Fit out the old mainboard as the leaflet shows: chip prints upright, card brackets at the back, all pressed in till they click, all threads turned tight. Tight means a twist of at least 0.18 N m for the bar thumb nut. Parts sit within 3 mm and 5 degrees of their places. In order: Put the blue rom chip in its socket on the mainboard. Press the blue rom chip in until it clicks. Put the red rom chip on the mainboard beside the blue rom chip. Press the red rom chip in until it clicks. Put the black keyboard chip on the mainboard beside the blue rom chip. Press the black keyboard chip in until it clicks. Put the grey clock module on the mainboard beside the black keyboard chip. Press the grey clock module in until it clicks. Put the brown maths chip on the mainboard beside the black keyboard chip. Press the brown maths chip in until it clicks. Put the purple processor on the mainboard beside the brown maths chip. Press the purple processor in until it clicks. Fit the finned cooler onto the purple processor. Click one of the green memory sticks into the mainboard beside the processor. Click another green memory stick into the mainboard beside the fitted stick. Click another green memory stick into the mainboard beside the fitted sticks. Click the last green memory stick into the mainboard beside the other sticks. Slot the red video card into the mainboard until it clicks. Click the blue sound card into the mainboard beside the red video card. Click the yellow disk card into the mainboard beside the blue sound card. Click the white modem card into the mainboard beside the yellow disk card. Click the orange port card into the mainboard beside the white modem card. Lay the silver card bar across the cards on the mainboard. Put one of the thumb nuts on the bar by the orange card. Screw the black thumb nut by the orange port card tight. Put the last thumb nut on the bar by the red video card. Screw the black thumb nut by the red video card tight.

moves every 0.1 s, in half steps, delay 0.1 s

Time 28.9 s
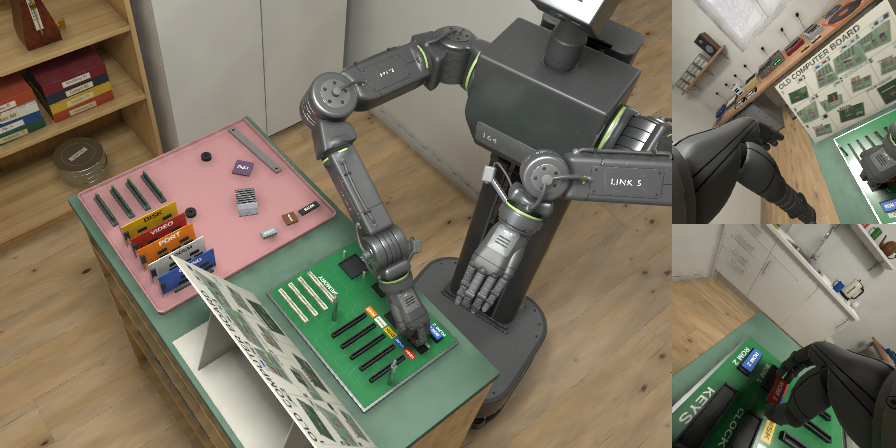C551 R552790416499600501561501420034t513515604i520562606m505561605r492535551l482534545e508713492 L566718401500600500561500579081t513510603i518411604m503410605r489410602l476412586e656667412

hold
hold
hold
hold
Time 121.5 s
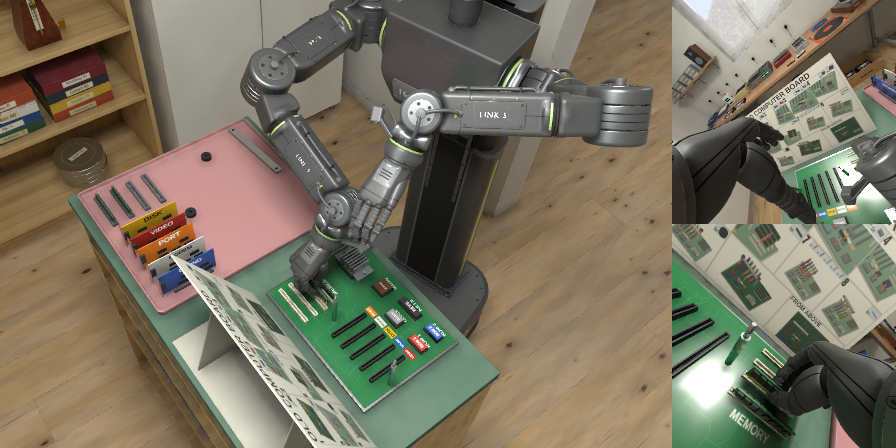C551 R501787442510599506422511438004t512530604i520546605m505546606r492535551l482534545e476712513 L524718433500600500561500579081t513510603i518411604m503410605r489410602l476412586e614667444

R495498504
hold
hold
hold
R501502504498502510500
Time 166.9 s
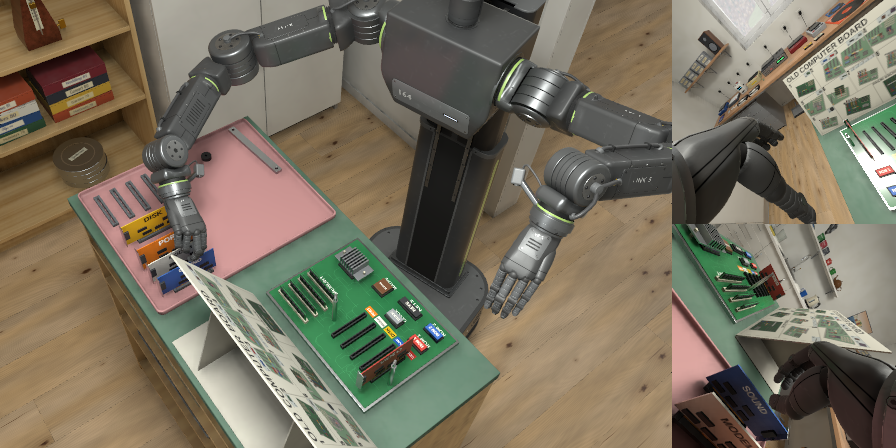C551 R437776452486592464565481426013t513526604i520552605m505552605r492534556l482533550e455730551 L576716398500600500561500579081t513510603i518411604m503410605r489410602l476412586e656692448

hold
hold
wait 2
R503498500
hold
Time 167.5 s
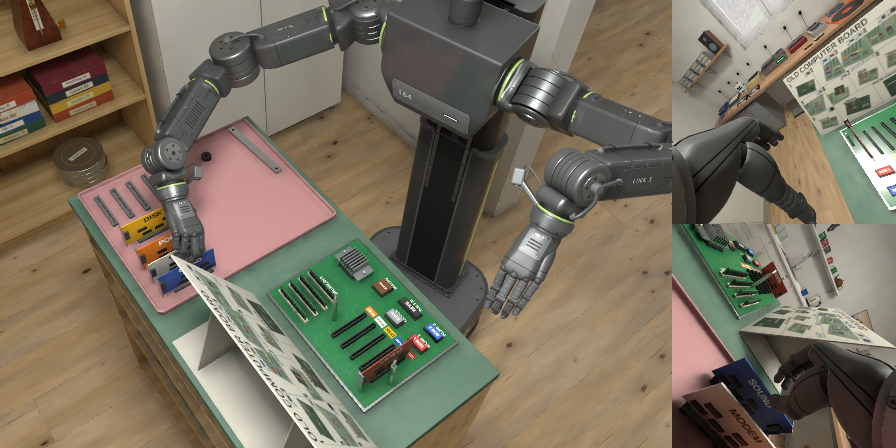C551 R437777452486592464565482426013t513526604i520552605m505552605r492534556l482533550e455730551 L576716398500600500561500579081t513510603i518411604m503410605r489410602l476412586e656692448

hold
hold
R501498502
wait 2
R501508502
R501520502
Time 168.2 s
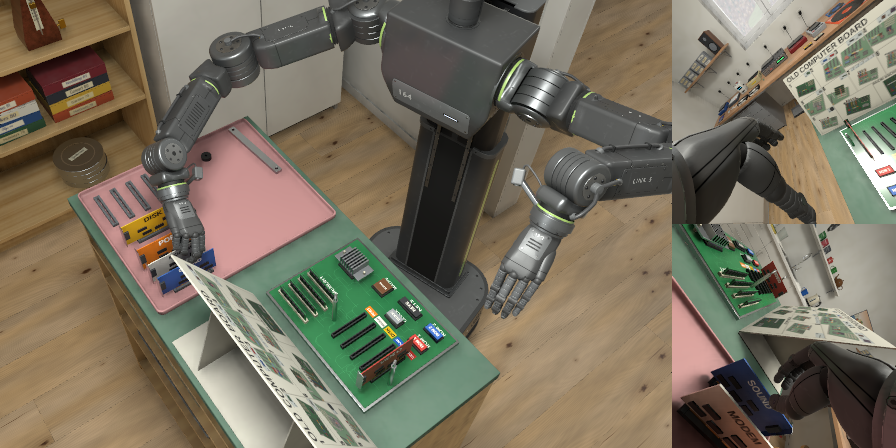C551 R437777452485592464565482426013t513526604i520552605m505552605r492534556l482533550e455730551 L576716398500600500561500579081t513510603i518411604m503410605r489410602l476412586e656692448

R501528502
R501528502500502500500t500502500i500498500m500497500
R501526502t500504500i500496500m500495500
R501520502i500496500m500495500
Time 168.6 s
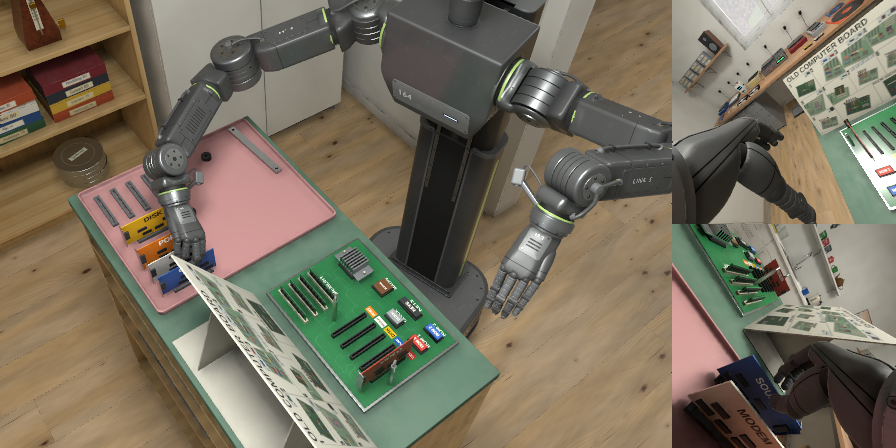C551 R437781452485592465564482426009t513528604i520550605m505550605r492534556l482533550e456733550 L576716398500600500561500579081t513510603i518411604m503410605r489410602l476412586e656692448

Rt500504500i500495500m500495500
R501506502t500503500i500495500m500495500
Rt500503500i500495500m500495500
Rt500504500i500496500
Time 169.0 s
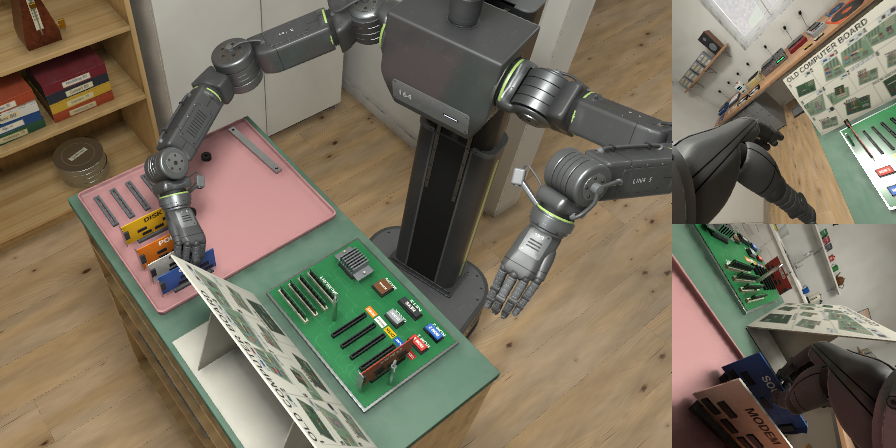C551 R437783451485592464564482426000t513531604i520545605m506544606r492534556l482533550e456734550 L576716398500600500561500579081t513510603i518411604m503410605r489410602l476412586e656692448

Rt501508497i499496498m499496497
Rt503525487i497489494m498488492r500500498l500500498
Rt506538474i495482489m498481486
Rt507539472i495480488m497480486r500500497l501500498
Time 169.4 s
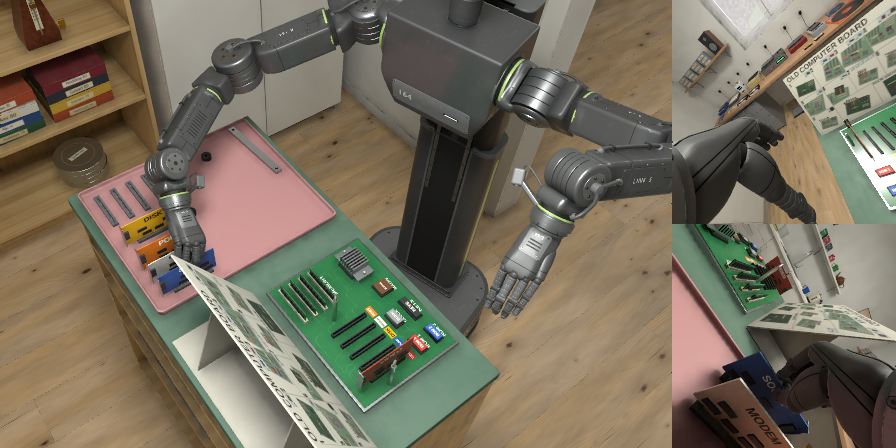C551 R437783451485592465564482426000t513535603i520543605m506543605r492534554l482533548e456734550 L576716398500600500561500579081t513510603i518411604m503410605r489410602l476412586e656692448

Ri494479488m496479485l501501498
R501490504r500500498
R501480504r500500498l500500498
R501468504r500500498l500500498
